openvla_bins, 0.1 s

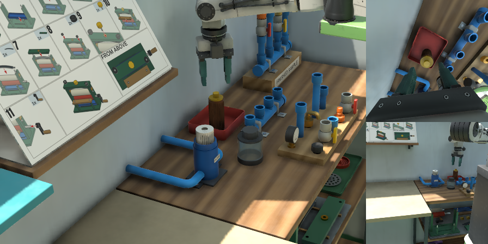R 90 -118 1684, 6 89 46, 99 -11 9, 56. Base. Camera 849, -5 -88 -47

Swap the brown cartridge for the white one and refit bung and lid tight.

128 129 128 128 128 128 151 128 128 128
